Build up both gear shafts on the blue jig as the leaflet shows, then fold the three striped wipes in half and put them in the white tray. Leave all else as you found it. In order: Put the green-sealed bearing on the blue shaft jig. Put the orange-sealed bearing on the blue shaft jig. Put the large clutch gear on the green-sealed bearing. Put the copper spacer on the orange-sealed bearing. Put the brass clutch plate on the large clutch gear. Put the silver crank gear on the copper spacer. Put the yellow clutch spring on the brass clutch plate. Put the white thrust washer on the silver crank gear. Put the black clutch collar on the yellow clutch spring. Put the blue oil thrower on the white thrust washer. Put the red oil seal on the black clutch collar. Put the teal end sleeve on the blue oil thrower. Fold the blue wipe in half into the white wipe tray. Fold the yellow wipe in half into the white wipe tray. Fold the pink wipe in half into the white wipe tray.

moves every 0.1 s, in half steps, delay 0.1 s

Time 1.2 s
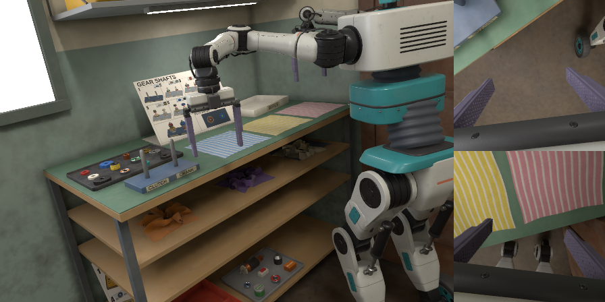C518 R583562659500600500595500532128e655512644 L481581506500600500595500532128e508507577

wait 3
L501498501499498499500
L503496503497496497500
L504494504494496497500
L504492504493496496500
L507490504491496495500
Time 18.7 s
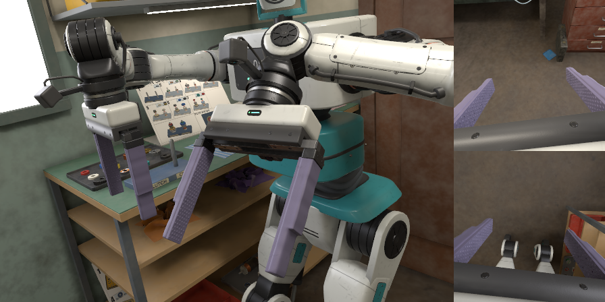C518 R449563391500600500440500580128e441512464 L488554333457570442419500559128e585525343

hold
R496500521500504500500 B500500500
R490502543500510500500e466494542
R485502566500516500500e455486562
R484502581500520500500
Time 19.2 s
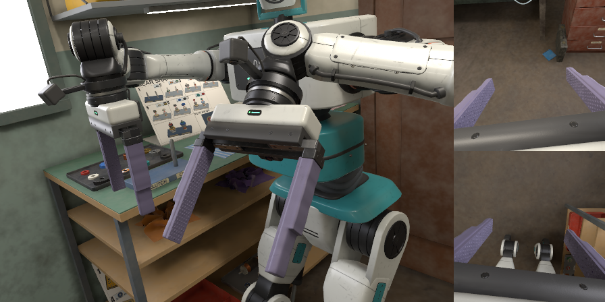C518 R447563400499600500446500584128e435510473 L489554333457570442420500559128e585525344

R483504588501522499500
R483504588501522499500
R483502588501520499500
R482502590501520499500
R482502590501522499500
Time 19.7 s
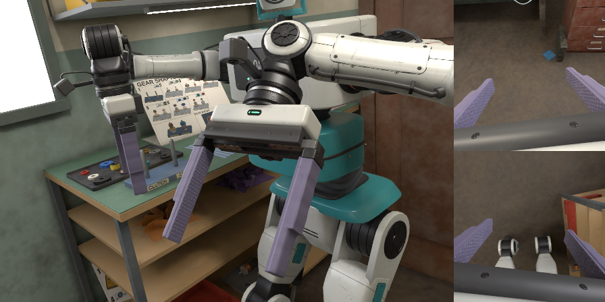C518 R442563425499600499464501593128e424512496 L489554333457570442420500559128e585525344

R484504590501522499500
R483504588501522499500
R482502590503522500500
R483502588503520500500
R483502588501520499500
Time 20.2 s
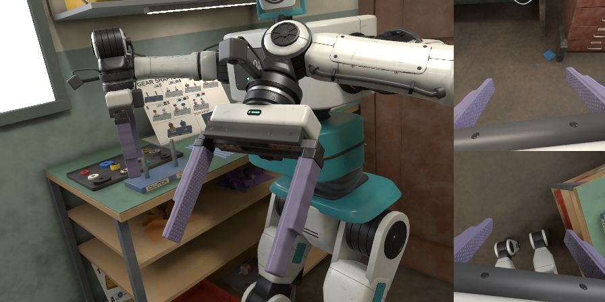C518 R437564449500600499484501599128e421515521 L489554333457570442420500559128e585525344

R483502588501522499500
R483504588501522499500
R481504587501520499500e525502590
R481502587503520500500
R483502588501520501500
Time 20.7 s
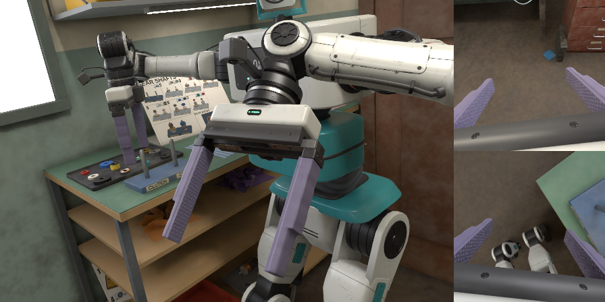C518 R432565474500600500505500600128e427517547 L489554333457570442420500559128e585524344

R483504588500522500500
R483504588501522499500
R483502588503520500500
R483502588503520500500
R481502587500522500500
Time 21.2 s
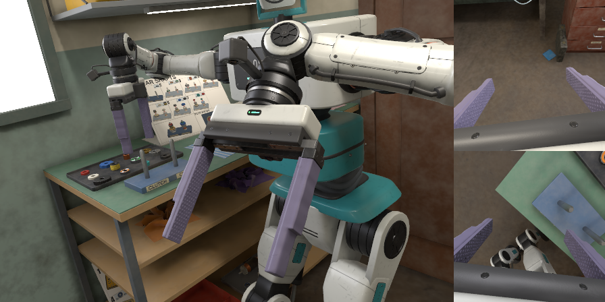C518 R427566499500600500525500597128e442520570 L489554333457570442420500559128e585524344

R483502580500520500500
R487502570503516500500
R490502551503512500500
R494502533501508501500
R496500516
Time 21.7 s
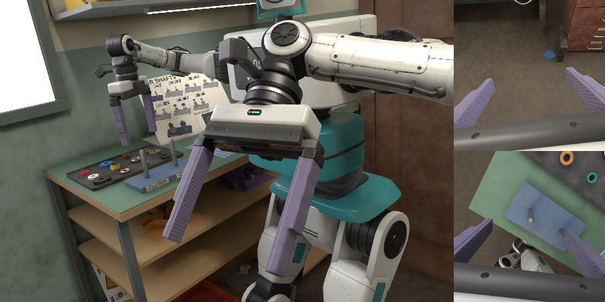C518 R424567515500600500538500592128e455521581 L489554333457570442419500559128e585524344

R499500504
hold
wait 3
R499500499
hold
hold
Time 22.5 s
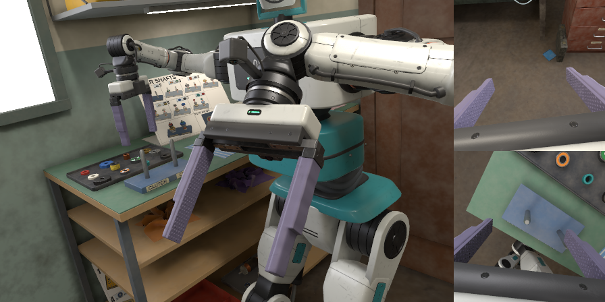C518 R424567516500600500538500592128e455521581 L489554333457570442419500559128e585524344

hold
R492502517500504500500
R483504536500510500500
R475508556499514499500
R468510569499516499500
R467510573500518500500e533506520
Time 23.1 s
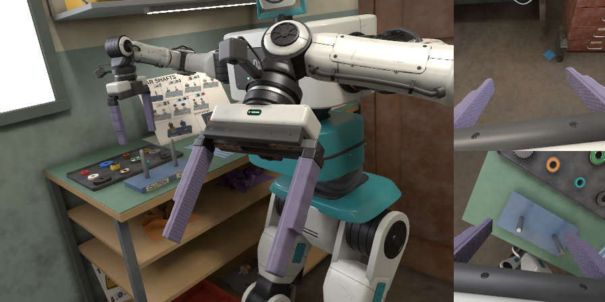C518 R419568525500600499546500589128e462521585 L489554333457570442420500559128e585524344

R467510573501518501500e530508515
R465510575501518501500
R465510575500516500500
R467508568500516500500
R472508559501514501500
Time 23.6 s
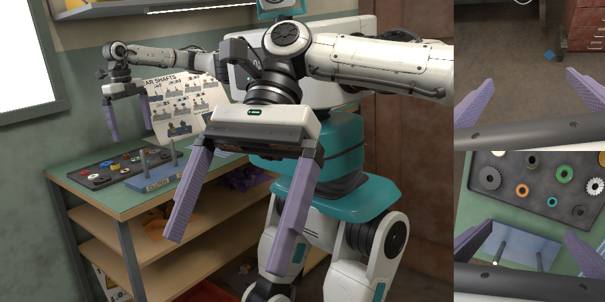C518 R410571546501600499560501580128e469521588 L489554333457570442419500559128e585525344

R480506542501510501500
R488502527501506501500
R493502513
hold
hold
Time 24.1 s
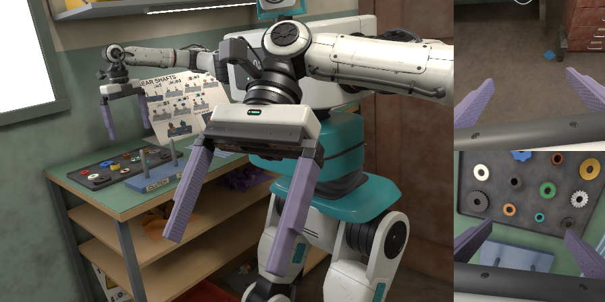C518 R406572554500600499565500576128e470521589 L489554333457570442419500559128e585525344

hold
R496512510500502500490
R494526521500504500471
R488540533500506500500e507506504
R484550540500508500460e504508504
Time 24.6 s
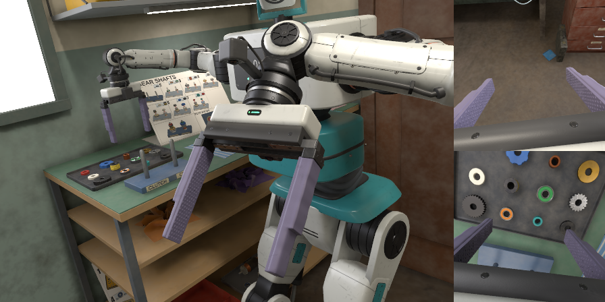C518 R404577558500600500567500574107e472521589 L489554333457570442420500559128e585525344

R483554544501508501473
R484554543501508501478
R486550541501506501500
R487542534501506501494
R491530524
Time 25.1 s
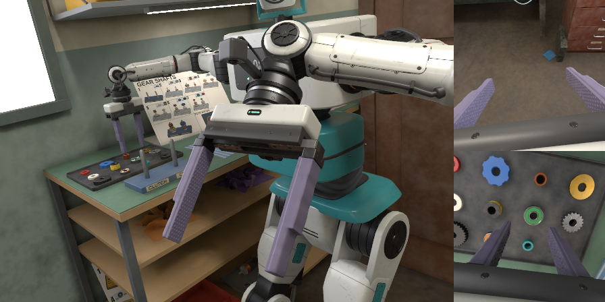C518 R400591570500600500572500569060e472521590 L489554333457570442420500559128e585525344

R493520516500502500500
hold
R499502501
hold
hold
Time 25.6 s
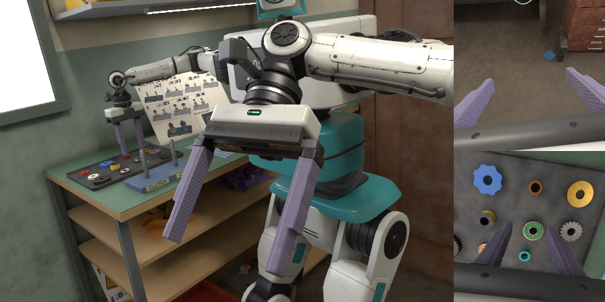C518 R399594572500600500573500568060e472521589 L489554333457570442419500559128e585525344

hold
R508508500
R518516498500500500496
R521524498
R518528498
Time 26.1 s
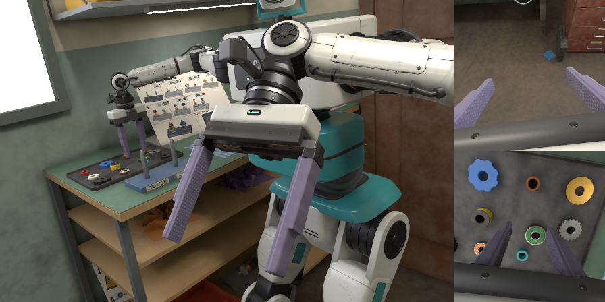C518 R402597572500600500573500568060e474521590 L489554333457570442419500559128e585525344

R513526498
R506518500e503508503
hold
hold
hold
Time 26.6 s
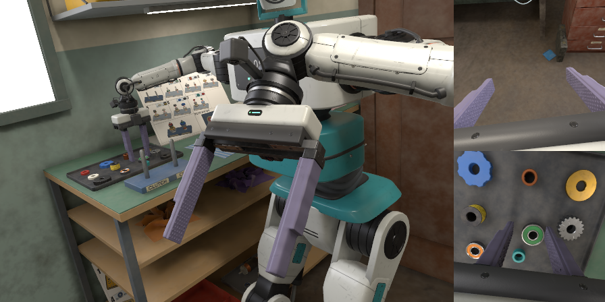C518 R404600571500600501573500568056e475522591 L489554333457570442419500559128e585525344

hold
R500512500
R500516500
R501522499
R500502500
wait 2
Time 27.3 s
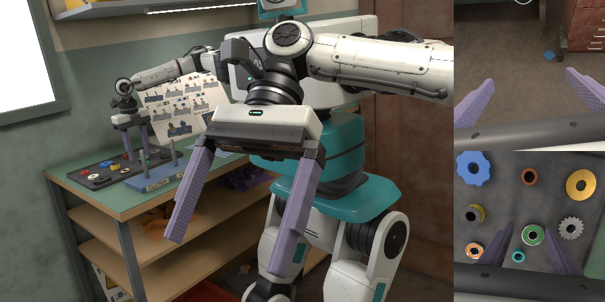C518 R404600571501600501573499568056e475522590 L489554333457570442419500559128e585525344

hold
hold
hold
R501498499499500501500
R501494499499500501503
R504490498
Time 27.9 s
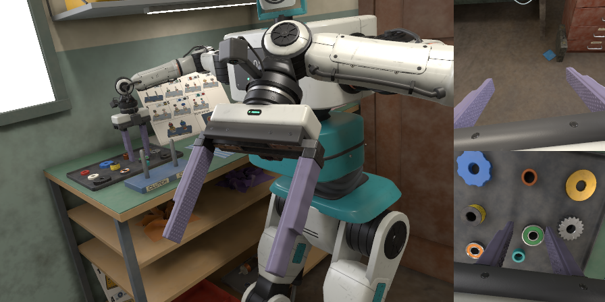C518 R404600571500600500573500568056e476522591 L489554333457570442419500559128e585525344

R508490497497500500500
R513496498
R513500498
R510500498
R506500500
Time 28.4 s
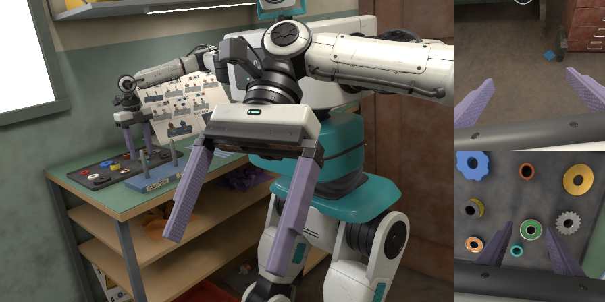C518 R407598571500600499573501568059e479521592 L489554333457570442419500559128e585525344

R503500500
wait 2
R500500500500500500495
R500502500501500501500
R500504503503500500500
R501508501
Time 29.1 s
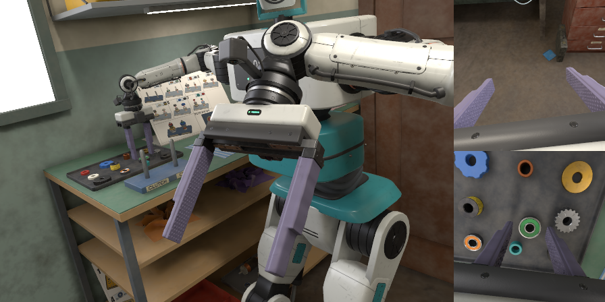C518 R407599571499600500573501568054e479521592 L489554333457570442419500559128e585525344

R500510500
R500510500
R500508500
R500508500
R500506500
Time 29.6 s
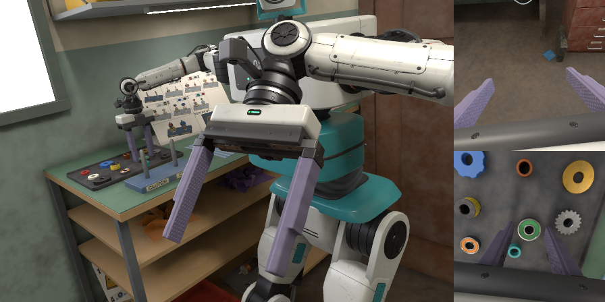C518 R407601571500600500573500568054e479521591 L489554333457570442419500559128e585525344

R500506500
R500506500
hold
R500502500
R500504500
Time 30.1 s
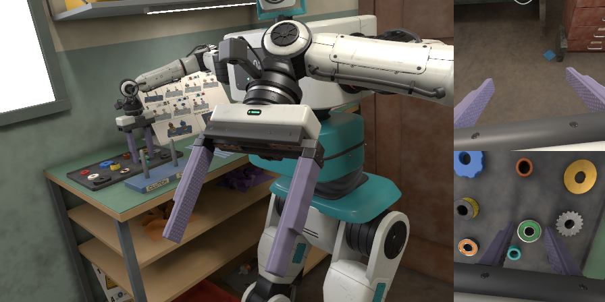C518 R407602571500600500573500568054e478521591 L489554333457570442419500559128e585525344

R500504500
R500504500
R500504500
hold
R500504500
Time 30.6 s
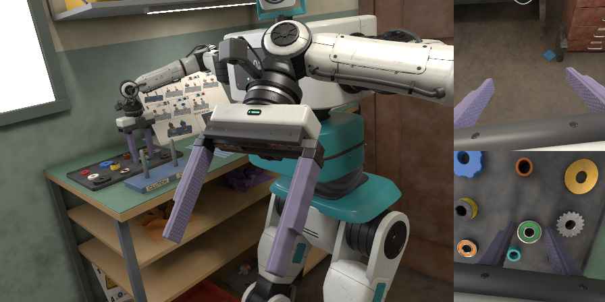C518 R407603571500600500573500568054e478521591 L489554333457569442419500559128e585525344

hold
R500506500
R500508500
R500500500
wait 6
R500500500500500500494
hold
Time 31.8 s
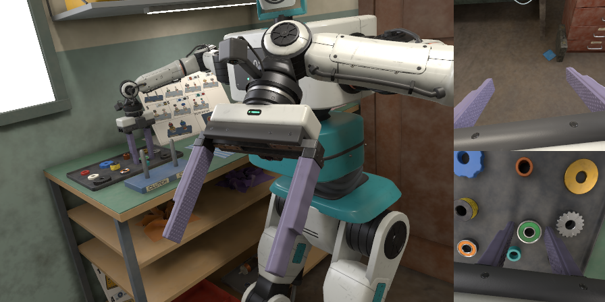C518 R407603571500600500573500568054e478521591 L489554333457570442419500559128e585525344

hold
R500500500500500500494
hold
R500500500500500500494
hold
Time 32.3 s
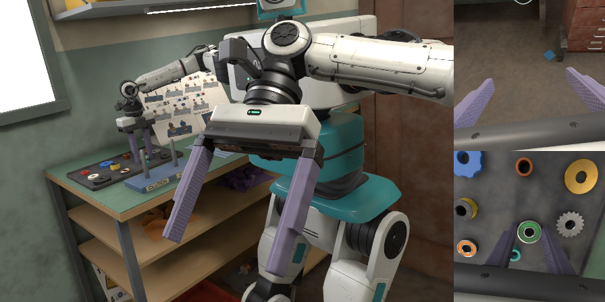C518 R407603571500600500573500568041e478521591 L489554333457570442419500559128e585525344

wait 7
R501480501
R500458500
R501438499
R503424494
R504422481e500502500
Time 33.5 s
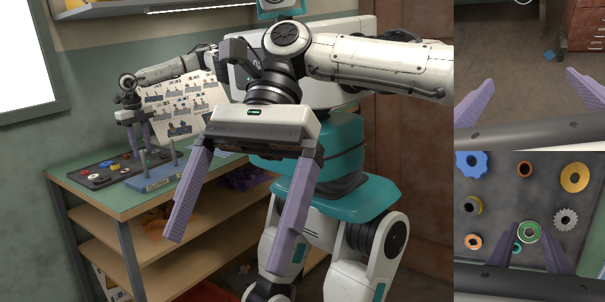C518 R407593571500600500573500568041e480520592 L489554333457570442419500559128e585525344

R506428467
R510440452
R515452437
R516466427
R517476423
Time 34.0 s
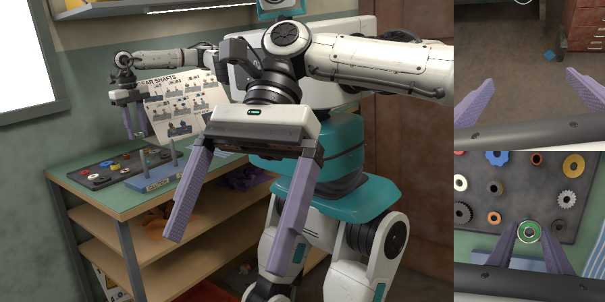C518 R410576558499600501573500568041e476519591 L489554333457570442419500559128e585525344

R517482420e466506490
R517488420e463510487
R517494420
R517498420
R516498427
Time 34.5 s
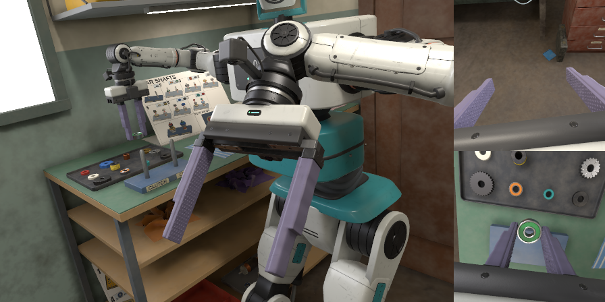C518 R415572536500600501573500568041e466520587 L489554333457570442419500559128e585525344

R515500434
R511502453
R506502470
R502500486
hold
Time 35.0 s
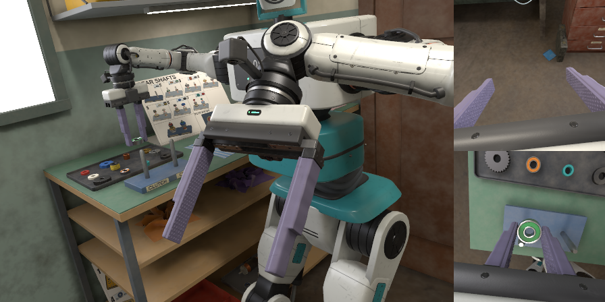C518 R418572522500600500573500568041e459520584 L489554333457570442419500559128e585525344

hold
R503500494
R508500486
R512500478
R515500475
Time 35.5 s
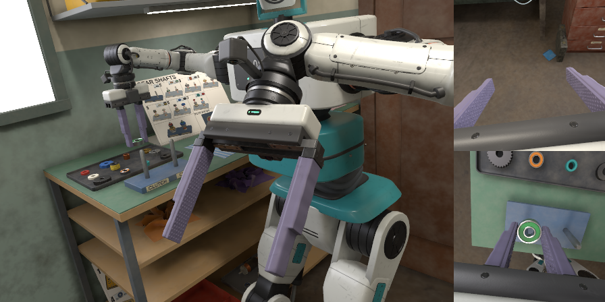C518 R420572520500600500573500568041e458520583 L489554333457570442419500559128e585525344

R515502475
R512504478
R508506486
R504508493499500499500
hold
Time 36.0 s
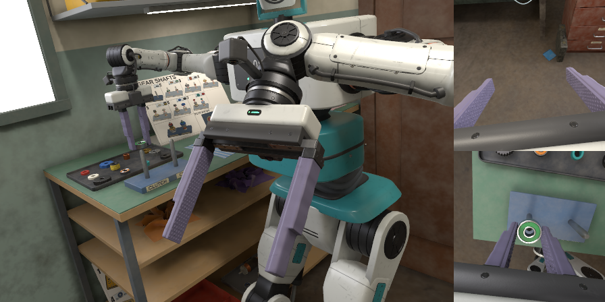C518 R423574515500600500573500568041e455520581 L489554333457570442419500559128e585525344

hold
R500500500
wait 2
R500504500
R500508500501500501500
R500510500
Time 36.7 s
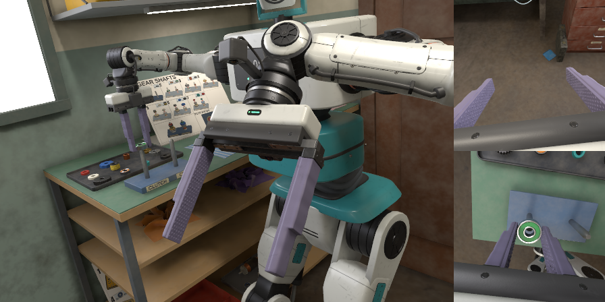C518 R423575515500600500573500568041e455520581 L489554333457570442419500559128e585525344

R500512500
R500512500
R500510500
R500510500
R500512500
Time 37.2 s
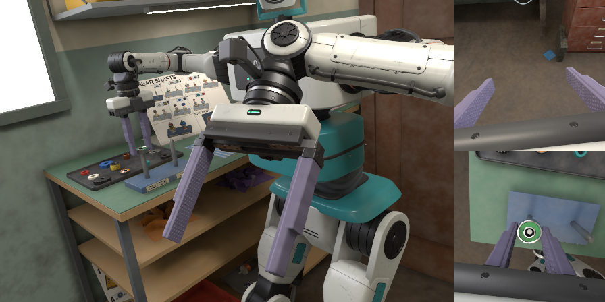C518 R423578515500600500573500568041e456520581 L489554333457570442419500559128e585525344

R500510500
R500510500
R500510500
R500510500
R500512500
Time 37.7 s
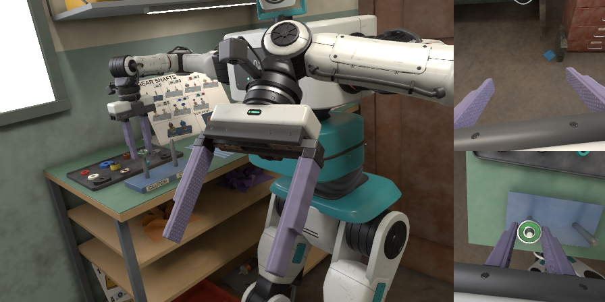C518 R423581515500600500573500568041e456520582 L489554333457570442419500559128e585525344

R500512500
R500510500
R500510500
R500510500
R500510500
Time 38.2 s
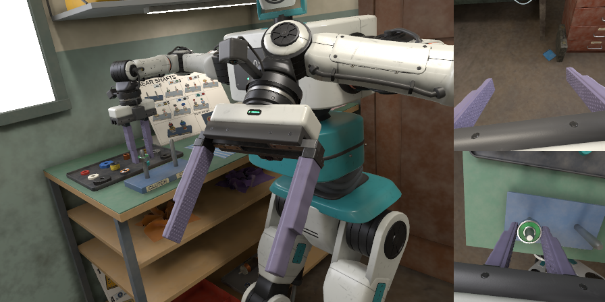C518 R423585515500600500573500568041e456520582 L489554333457570442419500559128e585525344

R500510500
R500512500
R499512501
R500510500
R500510500
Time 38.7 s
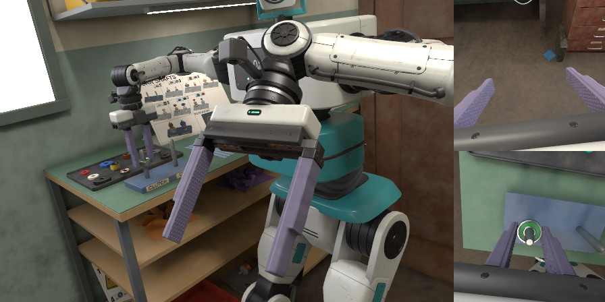C518 R423588515500600500573500568041e456520582 L489554333457570442419500559128e585525344

R500510500
R500510500
R500510500
R500512500
R500512500
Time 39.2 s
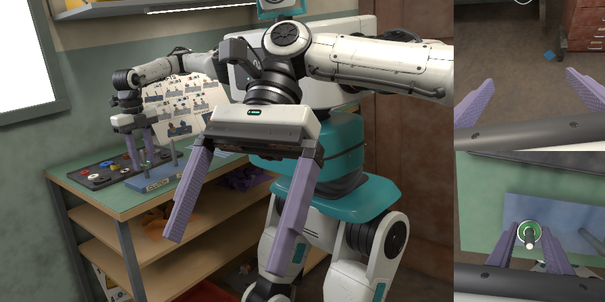C518 R423591515500600500573500568041e456520582 L489554333457570442419500559128e585525344

R500510500
R500510500
R500510500
R500510500
R500510500
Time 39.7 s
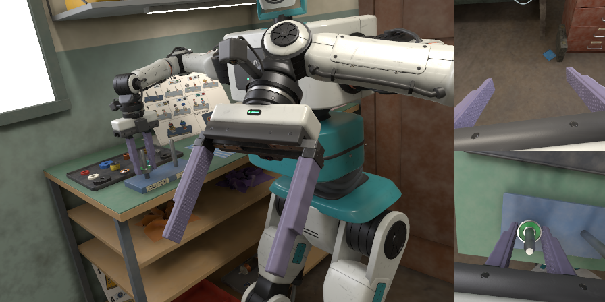C518 R423594515500600500573500568041e456520582 L489554333457570442419500559128e585525344

R500510500
R500512500
R500512500
R500510500
R500510500
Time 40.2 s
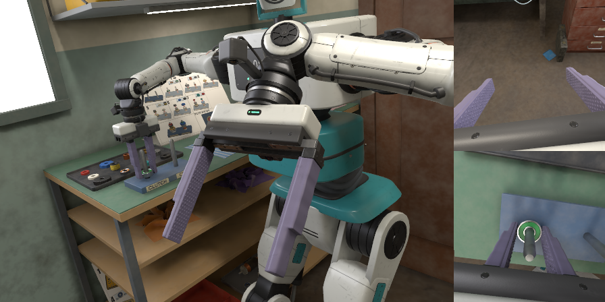C518 R423597515500600500573500568041e456520581 L489554333457570442419500559128e585525344

R499508501
R499506501
R500504500
R500504500
R500504500
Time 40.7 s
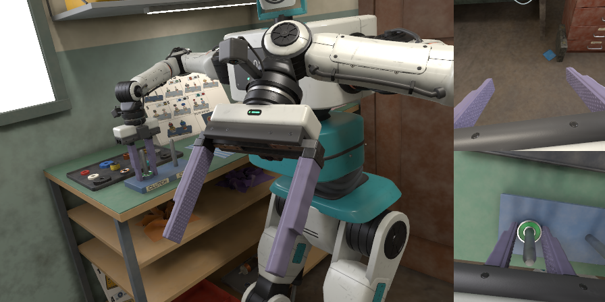C518 R423599515500600500573500568041e456520581 L489554333457570442419500559128e585525344

hold
R499504501
R500506500
hold
R500500500
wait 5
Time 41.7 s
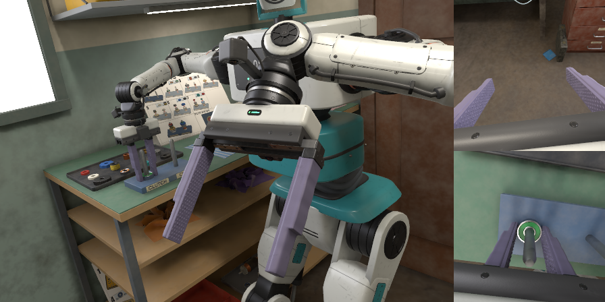C518 R423599515500600500573500568041e456520581 L489554333457570442419500559128e585525344

R500500500500500500512
hold
hold
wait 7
R500484500
R496466504
